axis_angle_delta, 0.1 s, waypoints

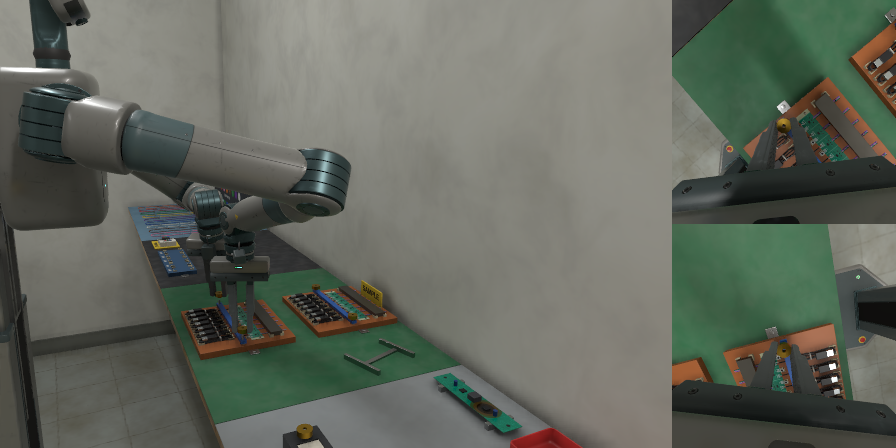R 400 -76 60, 1 0 -100, -93 37 -1, 23. L 391 166 65, 11 18 -98, 87 -50 0, 23. Base. Camera 153 -1203 565, 38 90 -22, 92 -39 1

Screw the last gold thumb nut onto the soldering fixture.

right position: 0.0 0.1 0.1; gripper: 0.0
left position: -0.2 0.0 -0.2; rotation: -0.09 0.13 0.99 0.4; gripper: 0.0
base: 0.1 0.0 0.0
